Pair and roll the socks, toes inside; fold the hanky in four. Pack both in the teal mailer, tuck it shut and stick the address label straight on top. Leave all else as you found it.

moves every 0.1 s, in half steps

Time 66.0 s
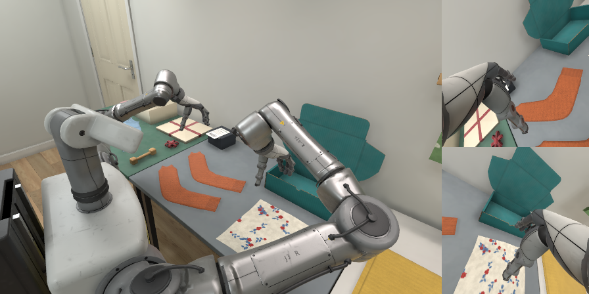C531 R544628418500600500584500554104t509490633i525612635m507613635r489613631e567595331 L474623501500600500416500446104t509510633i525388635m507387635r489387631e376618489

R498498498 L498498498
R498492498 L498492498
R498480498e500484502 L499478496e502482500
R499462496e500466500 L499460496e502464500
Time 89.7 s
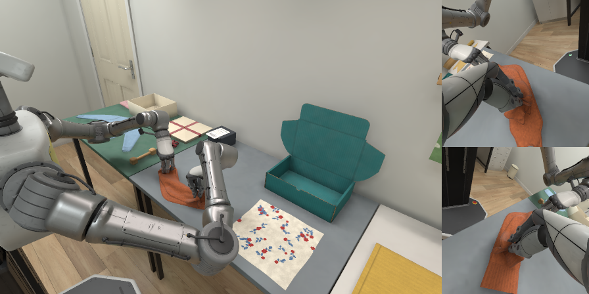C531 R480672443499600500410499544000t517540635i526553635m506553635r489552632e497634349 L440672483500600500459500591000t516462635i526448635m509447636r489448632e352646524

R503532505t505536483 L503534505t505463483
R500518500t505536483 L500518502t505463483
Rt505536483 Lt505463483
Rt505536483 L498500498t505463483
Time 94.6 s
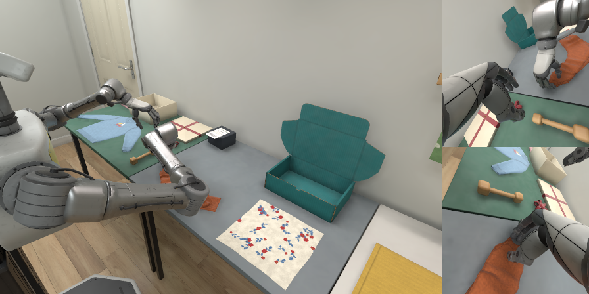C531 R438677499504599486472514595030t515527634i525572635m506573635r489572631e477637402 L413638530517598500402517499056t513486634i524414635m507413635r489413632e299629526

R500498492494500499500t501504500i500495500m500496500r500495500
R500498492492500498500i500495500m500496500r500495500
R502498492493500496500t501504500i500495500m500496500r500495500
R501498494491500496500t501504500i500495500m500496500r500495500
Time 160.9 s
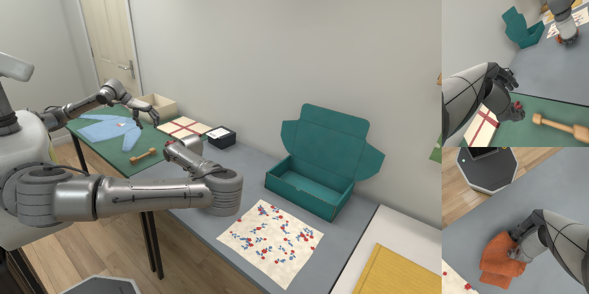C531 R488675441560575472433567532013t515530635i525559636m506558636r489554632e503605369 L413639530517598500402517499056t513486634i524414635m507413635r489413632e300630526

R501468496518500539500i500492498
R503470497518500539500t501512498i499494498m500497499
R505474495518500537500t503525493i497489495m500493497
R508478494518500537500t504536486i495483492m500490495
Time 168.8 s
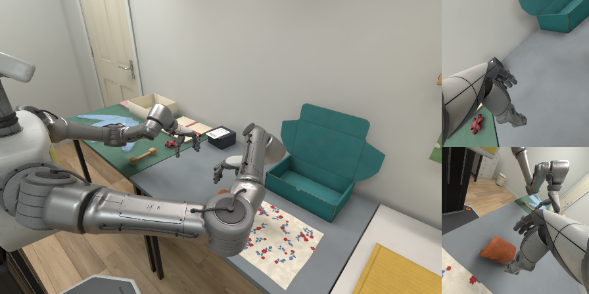C531 R510651433490599503416490554082t511502633i525600635m506600635r489600631e504602341 L465653494500600500422500438081t511498634i524401635m507401635r489400632e376645515

R475484527477556476500
R479488530475564482500
R481492530477566482500e503462513
R480494532477566482500e502462525
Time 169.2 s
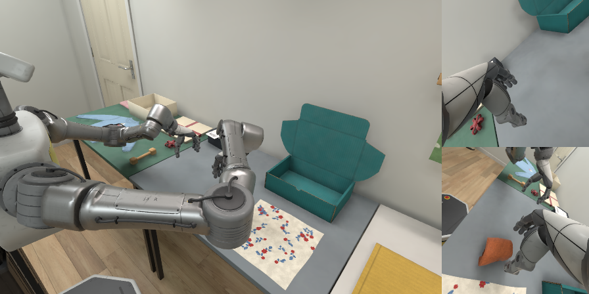C531 R506649438503599486446513583082t511502633i525600635m506600635r489600631e505594340 L465654494500600500421500438081t511498634i524401635m507401635r489400632e376645515

R480496532477564482500
R481500530485564484500
R483502529495564487500
R484504525506564491500
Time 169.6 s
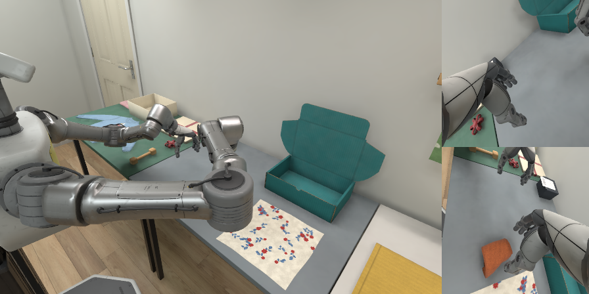C531 R503648444503596473491527596082t511502633i525600635m506600635r489600631e505589346 L465654495500600500421500438081t511498634i524401635m507401635r489400632e376646515

R484506523514564491500
R485508521518564492500
R483510521520564492500
R483512521520564492500
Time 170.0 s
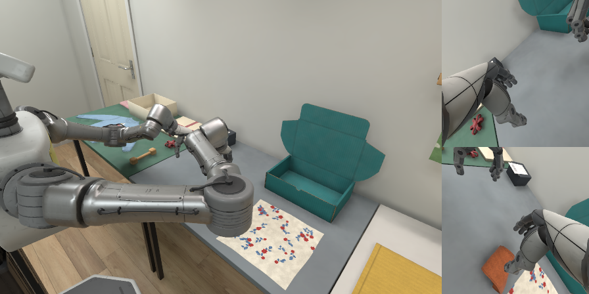C531 R500650449498599483536516592082t511502633i525600635m506600635r489600631e505593345 L465654494500600500421500438081t511498634i524401635m507401635r489400632e376646515

R483514521518562492500
R485514521518562492500
R483514521518562492500
R486508515513544495500
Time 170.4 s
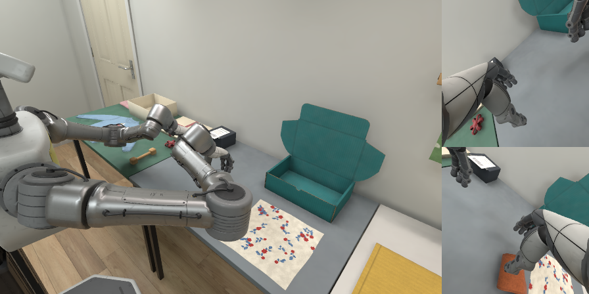C531 R498653454499600498573502568082t511502633i525600635m506600635r489600631e505602351 L465654495500600500421500438081t511498634i524401635m507401635r489400632e376646515

R492504506505518497500
hold
hold
hold
hold
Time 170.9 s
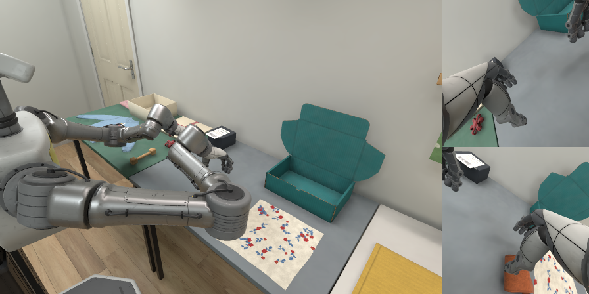C531 R497653455500600500578500562082t511502633i525600635m506600635r489600631e505604353 L465654495500600500421500438081t511498634i524401635m507401635r489400632e376646515

hold
R496498499
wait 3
B500499500
B500494501
R498498500 B500486503
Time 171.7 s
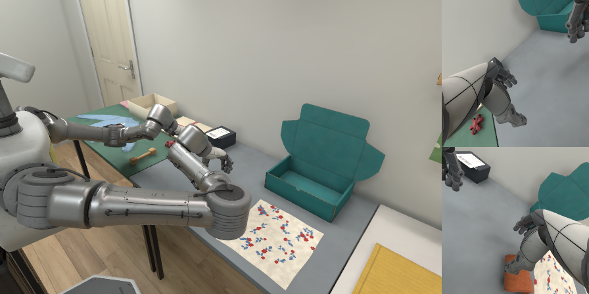C531 R497653455500600500578500562082t511502633i525600635m506600635r489600631e505604352 L465654494500600500421500438081t511498634i524401635m507401635r489400632e376646515

B500477504
B500469505
B500461506
B500454508
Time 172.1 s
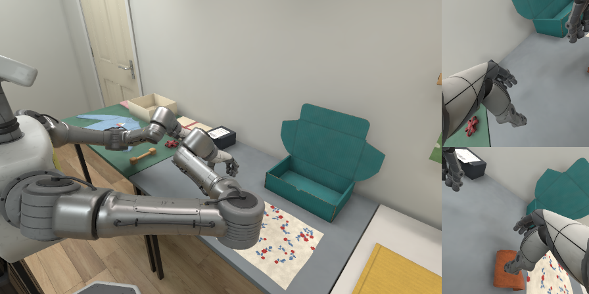C531 R503653447500600500577500563082t511502633i525600635m506600635r489600631e513604345 L471654486500600500422500437081t511498634i524401635m507401635r489400632e382646506

B501448509
B501442510
L500498498 B501436511
B500432512
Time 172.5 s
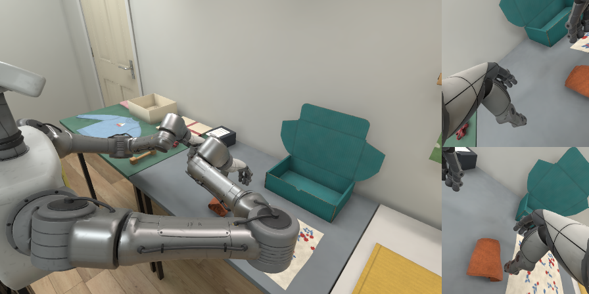C531 R514653435500600500576500565082t511502633i525600635m506600635r489600631e529604331 L481654474500600500424500435081t511498634i524401635m507401635r489400632e393646488

B500429512
B501427513
B501426513
B501426513
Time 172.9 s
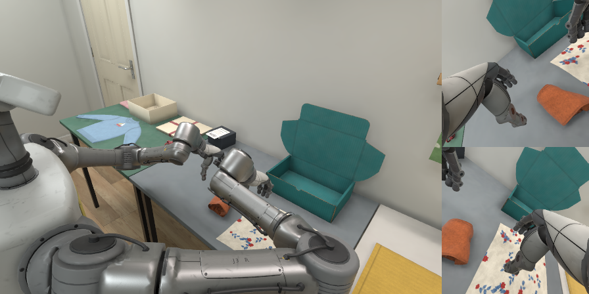C531 R533653415500600500573500568082t511502633i525600635m506600635r489600631e549604314 L498654452500600500427500432081t511498634i524401635m507401635r489400632e408646466

B501426512
B501428512
B501431512
B501435512
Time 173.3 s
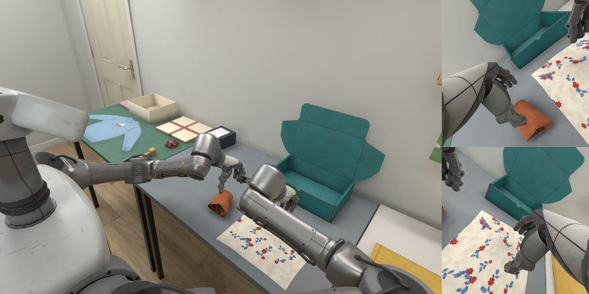C531 R549653400500600501571500570082t511502633i525600635m506600635r489600631e570604298 L513654436500600500429500430081t511498634i524401635m507401635r489400632e423646444

B500439511
B500445509
B500452508
B501459507
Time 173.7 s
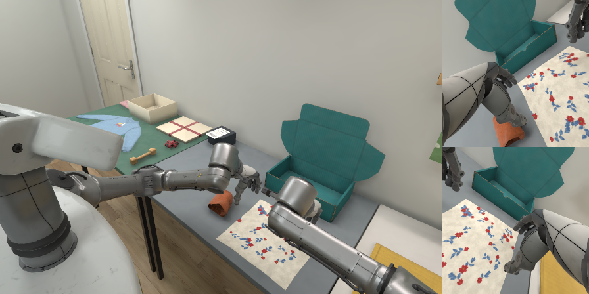C531 R565653385500600501569500573082t511502633i525600635m506600635r489600631e587604286 L528654420500600500431500428081t511498634i524401635m507401635r489400632e436646428

L495500503500500500500 B500466506
B500474504
L496498499 B500483503
B500492502
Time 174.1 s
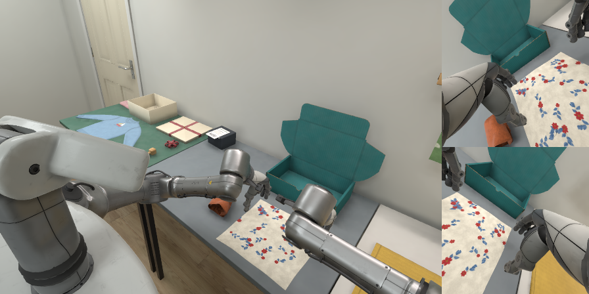C531 R572653379499600501568500574082t511502633i525600635m506600635r489600631e595604280 L534654413500600500432500427081t511498634i524401635m507401635r489400632e442646420

hold
hold
L498498500
hold
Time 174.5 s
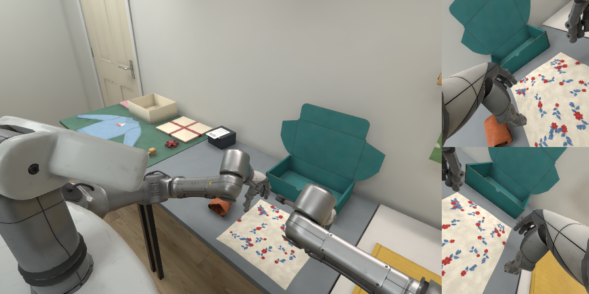C531 R571653380500600500567500574082t511502633i525600635m506600635r489600631e595604280 L534654414500600500432500427081t511498634i524401635m507401635r489400632e443646420

hold
hold
hold
R491530504t501504500i500497500m500497500r500497500 L491530504t500497500i500503500m500503500r500502500
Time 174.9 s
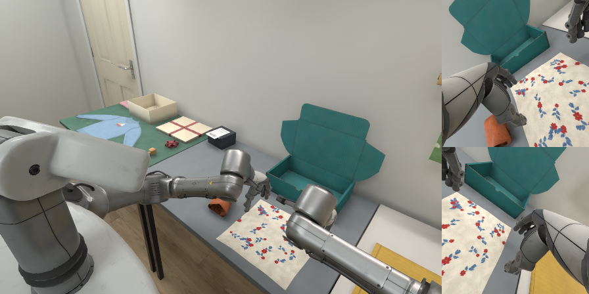C531 R572653379500600500568500574082t511502633i525600635m506600635r489600631e595604280 L534654413500600500432500427081t511498634i524401635m507401635r489400632e443645420

R486562509500500498500t501507500i500494500m500495500r500495500 L484562509500500498500t501495500i500506500m500505500r500504500
R483578512m500495500r500495500 L481578512502498498500t501495500m500505500
R481572512503498497500t501506500i500494500m500495500r500495500 L480572514503498497500t501495500i500506500m500505500r500504500
R484564509t501506500i500494500m500495500r500495500e487546513 L483564511t501495500i500505500m500505500r500504500
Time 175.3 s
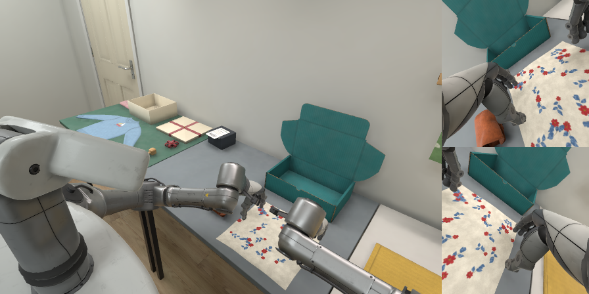C531 R569667382501600501567499574069t512509633i525594635m506595635r489595631e593614283 L531668416501600501433502426070t512493634i524407635m507406635r489404632e434653417

R487558505i500494500m500495500r500495500e490536510 L486556507t501495500i500505500m500505500r500504500
R493546503t501505500i500495500m500495500r500495500 L491546502t501495500i500505500m500505500r500505500
R498536500t501504500i500495500m500495500r500495500 L496536501t501495500i500505500m500505500r500505500
R498520498t501504500i500495500m500495500r500495500 L500518500t501496500i500505500m500505500r500505500
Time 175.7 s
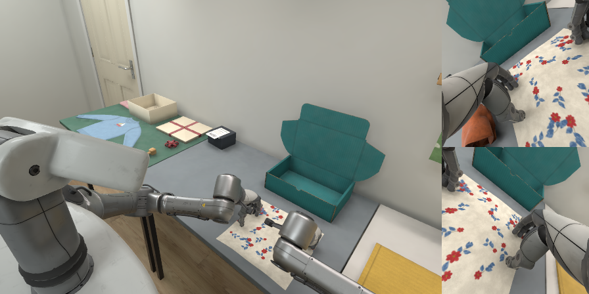C531 R567677383502600501567498574058t513514633i525588635m506589635r489589631e591621284 L529677417501600502433502426059t512488634i524413635m507411635r489409632e429657415

Rt501504500i500495500m500495500r500495500 Lt501496500i500505500m500505500r500505500
Rt501504501i500495500m500495500r500495500 Lt501495500i500505500m500505500r499505500
R500506502i500495500m500495500r500495500 Li500505500m500505500r499505500
Ri500495500m500496500r500495500 Li500505500m500505500r500505500
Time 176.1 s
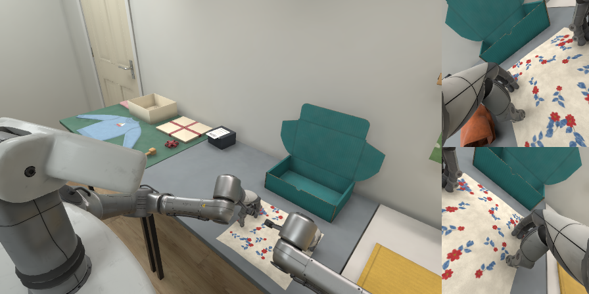C531 R567678383501600501567498574049t513516634i525581635m506582635r489582631e591621284 L529678417501600501433502426051t513486634i524420635m507418635r488416632e429657415

Rt501504500i500495500m500496500r500495500 Lt501495500i501505500m500505500r500506500
Rt501505500i500495500m500496500r500495500 L500506500500498500500i501504500m500505500r500506500
R500506500500502500500i500495500m500496500r500495500 Lt501494500i500505500m500505500r500506500
Rt501506500i500495500m500496500r500495500 L500506500500500500500i500505500m500505500r500506500
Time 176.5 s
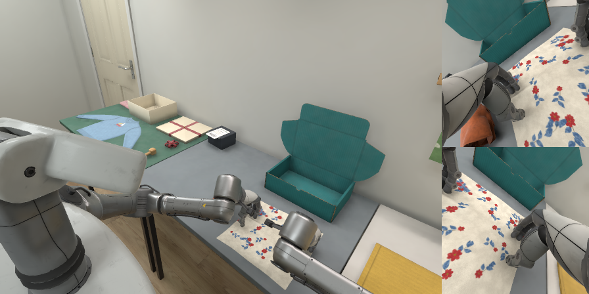C531 R567678383501600501567499574043t513517634i525575635m506577635r489576631e591621284 L529678417501600501433501426044t513485634i525424635m507424635r488423632e430657415

R498504500500500500500i500495500m500496500r500495500 Lt501494500m500505500r500506500
R498504500t501506500i500495500m500496500r500495500 Li500505500m500505500r500506500
Rt501506500i500495500m500496500r500495500 L498506498500500502500t501494500i500505500m500505500r500506500
Rt501506500i500495500m500496500r500495500 Lt501493500i500505500m500505500r500506500
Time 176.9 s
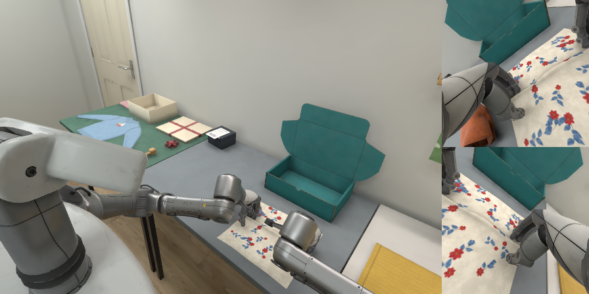C531 R567678383500600500567499574034t514521634i525569635m506572635r489570631e591621284 L530678417501600501433501426035t513481634i525429635m507430635r489431632e430657415

Rt501506500i500495500m500496500r500495500 Lt501494500i500505500m500505500r500506500
R498504498498500500500t501507500i500495500m500496500r500495500 L498504500498500502500t501495500i500505500m500505500r500506500
Rt501507500i500495500m500496500r500495500 Lt501494500i500505500m500505500r500506500
R500504500500500502500t501507500i500495500m500496500r500495500 Lt501494500i500505500m500505500r500506500
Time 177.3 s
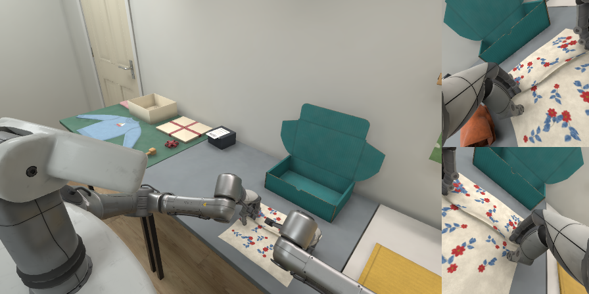C531 R567678383500600500567500574023t515526634i525563635m506568635r489564631e591620285 L530678417501600500433500426023t514475634i525435635m507436635r489438632e430657415

Rt501507500i500495500m500496500r500495500 Lt501495500i500505500m500505500r500506499
Rt501507500i500495500m500496500r500495500 Lt501495500i500505500m500505500r500506499
R498504498498500500500t501507500i500495500m500496500r500495500 Lt501495500i500505500m500505500r500506500
Rt501508499i500495500m500496500r500495500 L498504498498500502500t501494500i500505500m500505500
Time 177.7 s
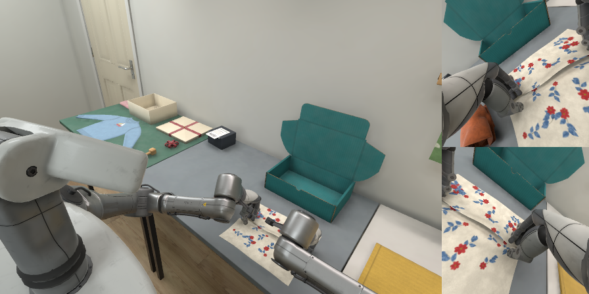C531 R567678383499600500567501574014t515531635i525558636m506563635r489559631e591620284 L530678417501600500433500426014t515471634i525440636m507441635r489445631e430657415

Rt501508499i500495499m500496500r500495500 Lt501494500i500506500m500505500r500503500
Rt501507500i500495499m500496500r500495500 Lt501494500i500505500m500505500
Rt501506500m500495500 Lt501495500i500505499
Rt500501500m500495500 Lt501495500
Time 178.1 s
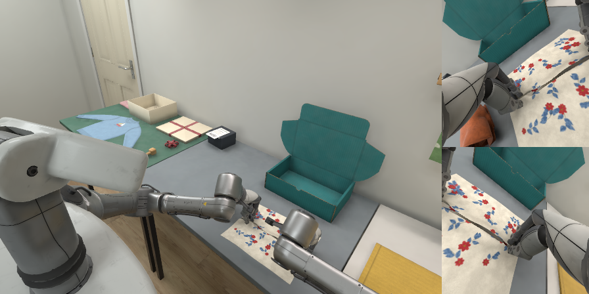C531 R567677383499600499567501574002t516537635i526553635m506558635r489552632e591620285 L530678417500600499433500426001t516464634i525446636m507448635r489448631e430657415

Rm500495500 Lt501494500
Rm500494499 L498504500500498502500t500497499
Rt501510498i498496499m500498499 Lt502484495i497509496m499506497
R497488495t503523493i496489496m500496497 L495490497t503472489i495516493m499509495e501490506
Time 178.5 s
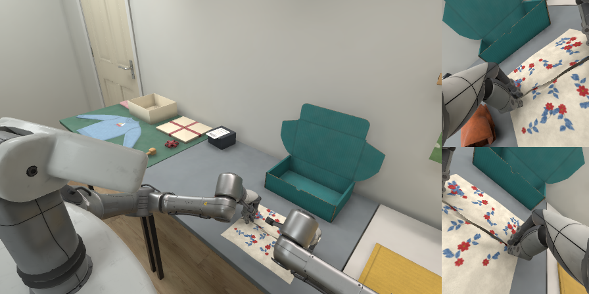C531 R567678383500600499567501574001t516536635i525552635m506554636r489551632e591620285 L530678417500600499433499426000t516463635i525447635m507448636r489448631e430657415

R492460490t504534486i495484492m500493495 L492462492t504465485i494519491m499511494
R488436489t504535484i495482491m499491495 L490434490t504466485
R487424487t504534484 L489422487t504465485
R489422487500500498500t504533484e510452500 L487424485t504465485
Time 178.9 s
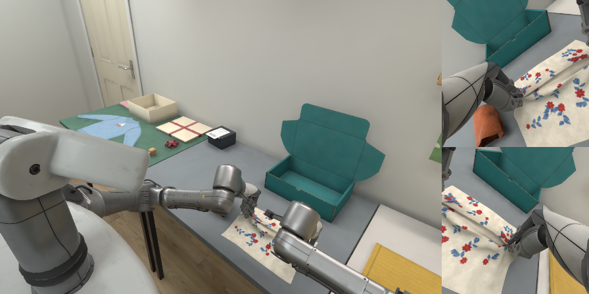C531 R566667381500600499567501574000t517541634i525553635m506554634r489551632e593615284 L528667415500600499433499426000t516463635i525449635m509447636r489448631e432653418

R489424487t504532485e507452504 L489424487502502500500t504465485
R489426487t504532485e508452502 L488424489t504465484e519456525
R489424487500500500500t504531485 L488424489500500500500t504465484e511432540
R490440490t504531485 L490440490t504465484e508434537
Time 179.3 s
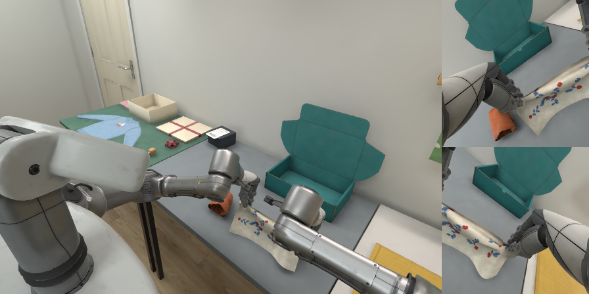C531 R564652379500600500567500574000t517542634i526554636m505553634r489551632e595604284 L526652413500600500433500426000t516462635i525449635m509447636r489448631e436643423

Rt504531485 L493468494500500500500t504465484e504462519
Rt504531485 Lt504465484
R500500500t504531485 Lt504465484
Rt504531485 Lt504465484
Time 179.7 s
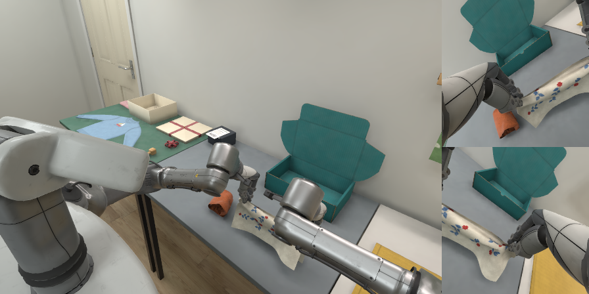C531 R563648378500600500567500574000t517542634i526554636m505553634r489551632e595602284 L525648413500600500433500426000t516462635i525449635m509447636r489448631e436639426

Rt504531485 Lt504465484
Rt504531485 Lt504465484
R498498498t504531485 Lt504465484
Rt504531485 Lt504465484
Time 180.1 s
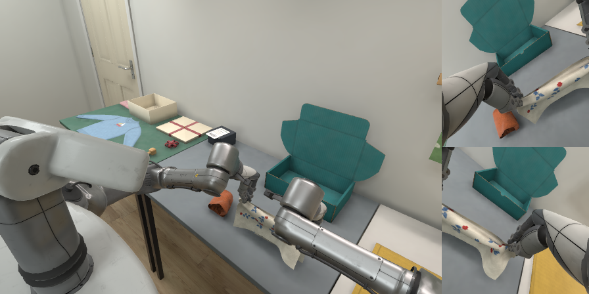C531 R563648378500600500567500574000t517542634i526554636m505553634r489551632e595602284 L525648412500600500433500426000t516462635i525449635m509447636r489448631e436639426

Rt504531485 Lt504465484
R498498498t504531485 Lt504465484
Rt504531485 Lt504465484
Rt504531485 Lt504465484
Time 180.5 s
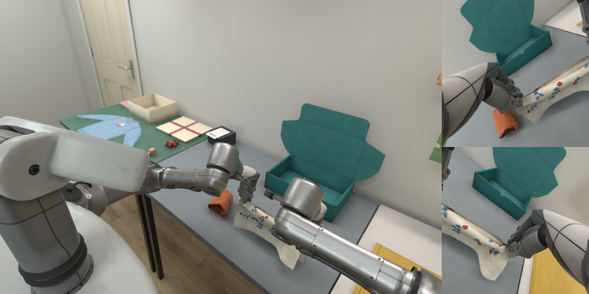C531 R563648378500600500567500574000t517542634i526554636m505553634r489551632e595602284 L525648413500600500433500426000t516462635i525449635m509447636r489448631e436639426

Rt504531485 Lt504465484
Rt504531485 Lt504465484
Rt504531485 Lt504465484
Rt504531485 Lt504465484
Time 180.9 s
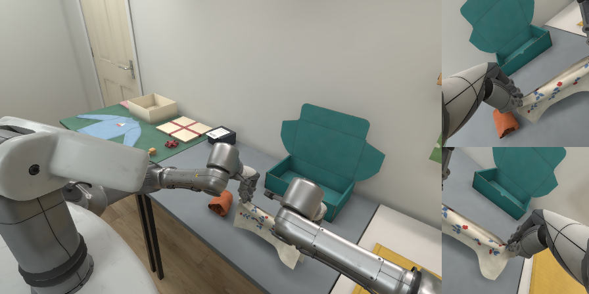C531 R563648378500600500567500574000t517542634i526554636m505553634r489551632e595602284 L525648413500600500433500426000t516462635i525449635m509447636r489448631e436639426

Rt504531485 Lt504465484
Rt504531485 Lt504465484
Rt504531485 Lt504465484
Rt504531485 Lt504465484
Rt504531485 Lt504465484
Rt504531485 Lt504465484
Rt504531485 Lt504465484
Rt504531485 Lt504465484
Rt504531485 Lt504465484
Rt504531485 Lt504465484
Rt504531485 Lt504465484
Rt504531485 Lt504465484
Rt504531485 Lt504465484
Rt504531485 Lt504465484
Rt504531485 Lt504465484
Rt504531485 Lt504465484
Rt504531485 Lt504465484
Rt504531485 Lt504465484
Rt504531485 Lt504465484
Rt504531485 Lt504465484
Rt504531485 Lt504465484
Rt504531485 Lt504465484
Rt504531485 Lt504465484
R508508510508500494500t504531485 L510510510508500494500t504465484
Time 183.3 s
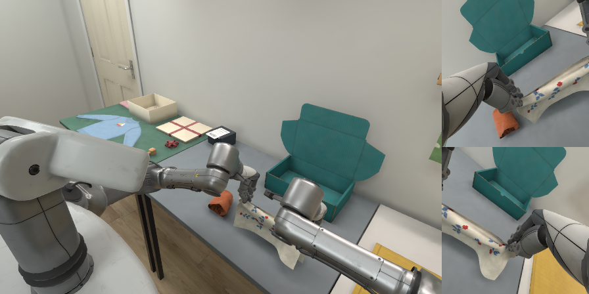C531 R563648378500600500567500574000t517542634i526554636m505553634r489551632e595602284 L525648413500600500433500426000t516462635i525449635m509447636r489448631e436639426

R523524526518500484500t504531485 L523524524518500484500t504465484
R531536534526500477500t504531485 L531536534526500477500t504465484
R535540537528500476500t504531485 L533540536526500475500t504465484
R531542534526500475500t504531485 L531542534526500475500t504465484
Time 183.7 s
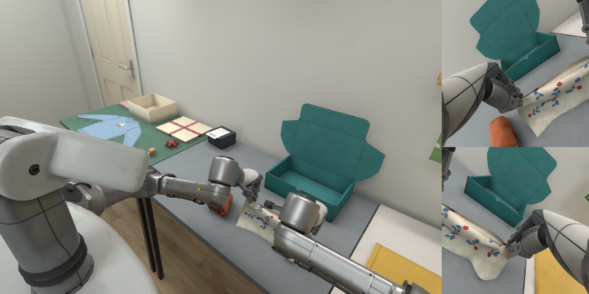C531 R570654385513598515566480573000t517543634i526554636m505553634r489551632e594611283 L532654419513598515434520427000t516462635i525449635m509447636r489448631e432643424

R528546531523500479500t504531485 L528544531524500477500t504465484
R526548529523500481500t504531485e488552497 L526548529523500479500t504465484
R525548526523500481500t504531485e486552497 L524550528521502478500t504465484
R525550526523500479500t504531485e484556498 L524550528521502478500t504465484
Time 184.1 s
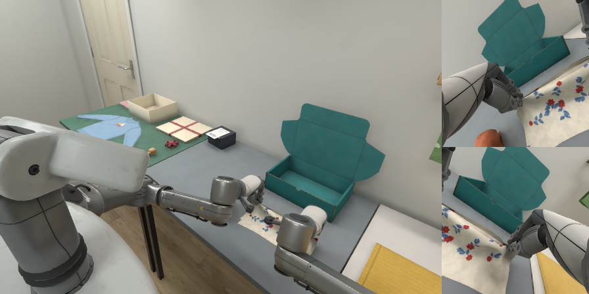C531 R576663392527592529562460568000t517543634i526554636m505553634r489551632e591621283 L538663427527592530439540432000t516462635i525449635m509447636r489448631e427650421

R525550526523500479500t504530485e482556500 L524550528521500478500t504465484e484532480
R526550529523500481500t504530485 L524550528521500480500t504465484e491532477
R527550527523500481500t504530485 L525550526521500480500t504465484e493532476
R518536519518500486500t504530485 L516538518516500485500t504465484
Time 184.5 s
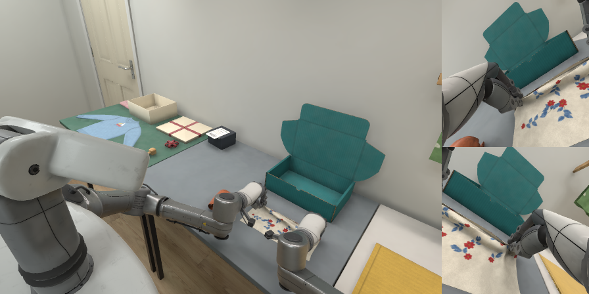C531 R582673399539582543555442560000t517543634i526554636m505553634r489551632e587632284 L544673433538582543445557439000t516462635i525449635m509447636r489448631e425656416

R506516508t504530485 L507518506t504465484
Rt504530485 L500502500503502497500t504465484
Rt503530485 Lt504465484
Rt503530485 Lt504465484
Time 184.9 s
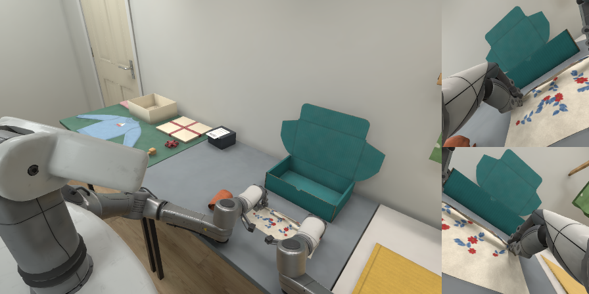C531 R583675400542579546553438558000t517543634i526554636m505553634r489551632e586635284 L545675434542579546447562442000t516462635i525449635m509447636r489448631e424658415

Rt503530485 L498502500t504465484
Rt503530485 Lt504465484
R502496500t503528487i494481491m501495497r500502500 L502498502t504467486i495515493m497510494r500498501
R506488508t500510496i499499499m501509501r499509501 L508488510t500488496i500495501m499493500r500488503
R511480513t496480501i501524502m501530502r499529503 L516476518t495522501i503465504m500466502r500459503
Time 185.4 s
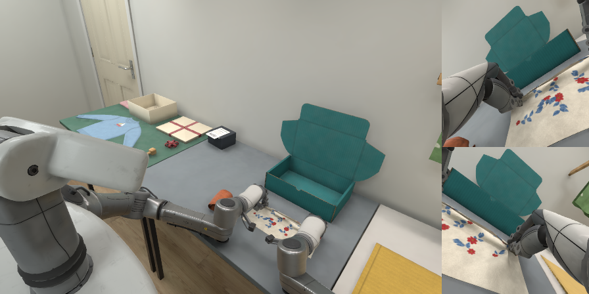C531 R583675400541579546553438558000t517544634i526554636m506553634r489552631e586634284 L545675435542579545447562442000t516462635i525449635m509446636r489447632e425658416

R513472515t494467501i500539500m500534502r500539501 L518468519t493541499i501450502m500450500r500449500
R513466513t494461501i499534499m500532500r500530499 L516460518t493544499i501446498m498461499r500460497
R513454513t496476499i498519498 L514452518t496528498i498470496e521472517
R513446515495498505500i498507499r500508498 L516444520495500505500t499510499i498486497m498491498r500493498e525460524
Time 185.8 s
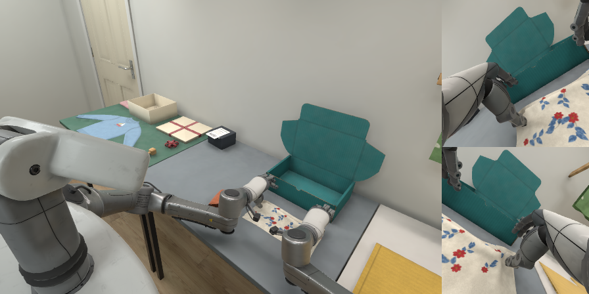C531 R587668404542579546553438558066t512509634i526591636m507592636r488591632e587631286 L550667440542579545447562442087t510502634i526399638m507399636r488396632e429653418

R511448513477494519500t500498500r500505499e521426517 L513448515479504520500i499493497e531440534
R508454508460490532500e524400522 L506458508465508535500i500494497e534422541
R501456506452488538500e518390529 L499462504460512542500i501494498e535410543
R490460506452484538500 L489464502459514544500i501495498
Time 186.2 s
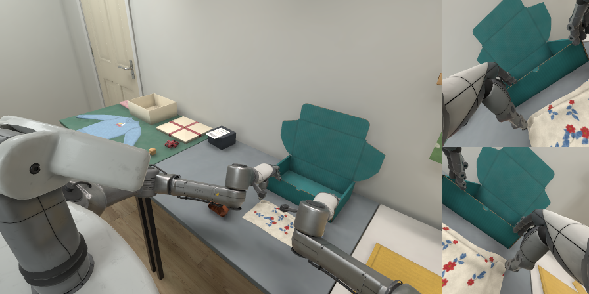C531 R588660406523594527558465573071t511507634i525594636m507595635r488596631e592613289 L551659442526593526434536434093t510505634i525397637m507393635r488393631e435639426

R482464506453472528500 L474468498465524543500i500495498
R474470506457458519500 L458472496472536543500i500495498
R465476508460450515500 L440476492476544542500i500495498
R461480509460448513500 L430478490478546540500
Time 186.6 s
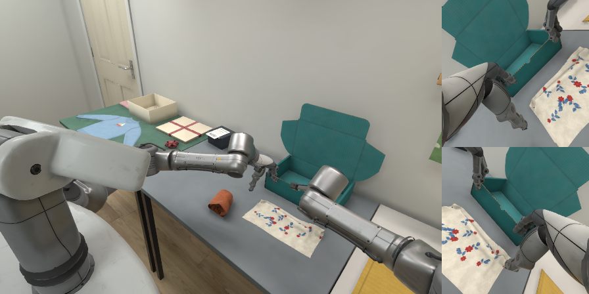C531 R583655407504600499539499592071t512507634i524594636m507595635r488596631e591594296 L542654440498600503415500448094t510505634i524397637m507393635r488393631e434622433

R458486511460446511500 L424484491478548540500
R457492511464444512500 L424488491479550536500
R455500510475442511500 L421490488485554521500
R454506506488440509500 L415494487492558506500
